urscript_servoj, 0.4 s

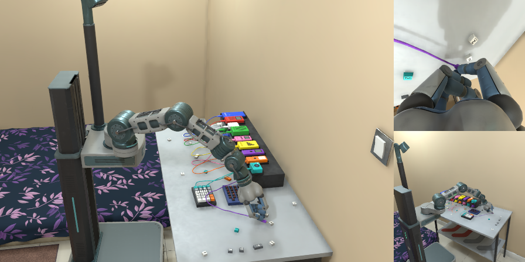R joints 73 -52 63 67 8 18 11, 678 -422 42, 43 -31 -85, 68 -50 53, 0, tips 0 21 128, 7 0 152, 0 -19 95, -8 0 151. Torso joints 584. Base. Camera 322 -1707 1115, 6 89 -46, 100 -6 2
servoj([1.2713, -0.9131, 1.1075, 1.1642, 0.1469, 0.3226, 0.1893])
rq_move(255)
set_thumb([0.000, 0.021, 0.128])
set_index([0.007, 0.000, 0.152])
set_middle([0.000, -0.019, 0.095])
set_ring([-0.008, 0.000, 0.151])
set_torso([0.584])
set_base([0.000, 0.000, 0.0000])

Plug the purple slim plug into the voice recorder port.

servoj([1.1957, -0.8024, 1.1560, 1.0323, 0.0230, 0.3927, 0.0342])
set_thumb([0.000, 0.027, 0.122])
set_index([-0.009, 0.000, 0.140])
set_middle([0.000, -0.023, 0.098])
set_ring([0.009, 0.000, 0.140])
set_base([0.000, 0.000, 0.0001])
